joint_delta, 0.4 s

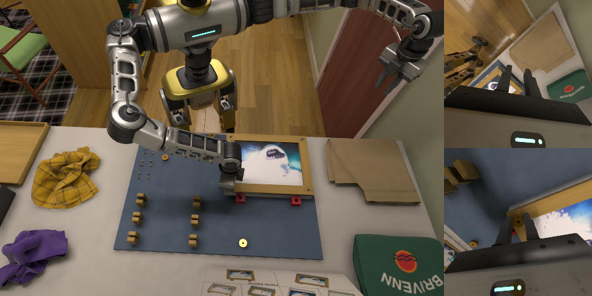R joints 87 16 -115 83 -90 64 -168, 455 -51 878, 0 0 -100, -83 56 0, 25. L joints 116 72 -104 81 -84 102 -70, 431 479 1129, 0 0 -100, 98 20 0, 26. Torso joints 481. Base. Camera 786 -208 1726, -48 19 -86, 37 93 0

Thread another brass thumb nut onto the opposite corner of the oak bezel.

R498500499499500499500475 L480536503649507472724500 B500500500
